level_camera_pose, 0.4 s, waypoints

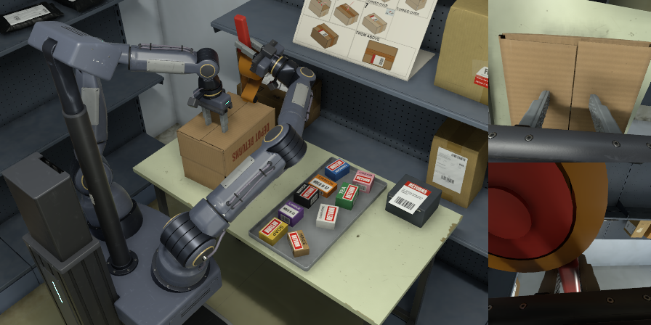R -50 809 1486, -78 -37 50, -59 18 -78, 22. L -139 1012 1342, 3 100 4, -79 0 61, 56. Base. Camera 1218, -3 66 75, 100 5 0
R488702621422463550441518422022 L465753585503600504421500561056 B500500500

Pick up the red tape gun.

R486703619422463551440518422000 L463748589507600505437501578070
